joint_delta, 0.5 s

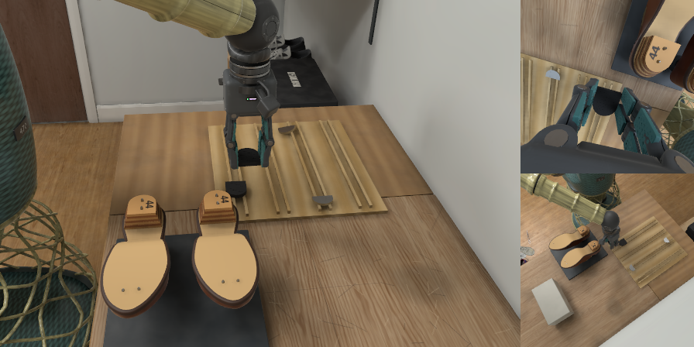R joints 146 28 37 111 -48 -62 129, 667 -137 169, 0 0 -100, -98 -17 0, 40. Torso joints 443. Base. Camera 694 -889 655, -1 82 -58, 100 3 3

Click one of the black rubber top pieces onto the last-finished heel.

R555580451550469474470491 B500500500
